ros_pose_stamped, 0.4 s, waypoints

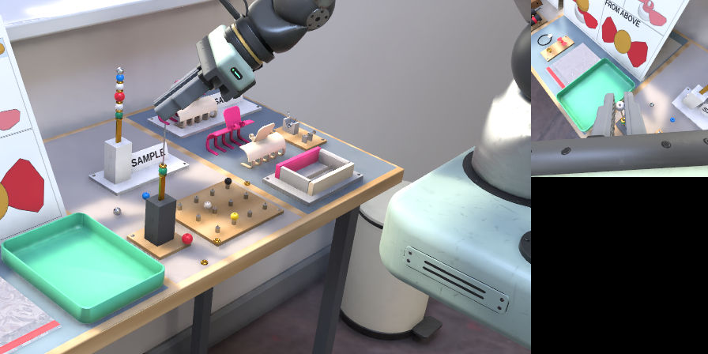R 429 272 212, 47 56 -68, 77 -64 0, 10. Camera -262 952 647, 53 -70 -48, -75 -65 11
pose: {position: {x: 0.4292, y: 0.2716, z: 0.2120}, orientation: {x: -0.830, y: -0.387, z: -0.364, w: 0.170}}
gripper: {position: 0.0104}

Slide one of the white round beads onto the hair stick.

pose: {position: {x: 0.4277, y: 0.2702, z: 0.1960}, orientation: {x: -0.831, y: -0.384, z: -0.365, w: 0.170}}
gripper: {position: 0.0082}
